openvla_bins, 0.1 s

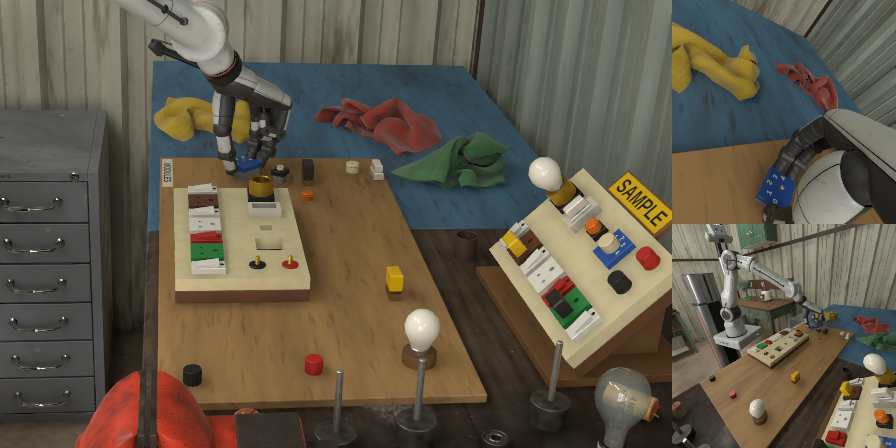R -161 -114 1964, -6 91 41, 62 -29 73, 41, tips 21 36 176, 33 98 178, 9 97 178, -14 58 84, -30 58 76. Base. Camera 755, 6 -91 -41

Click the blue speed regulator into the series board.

128 127 127 128 128 128 49 128 128 128 128 128 128 128 128 128 128 128 127 128 128 127 128 128 128
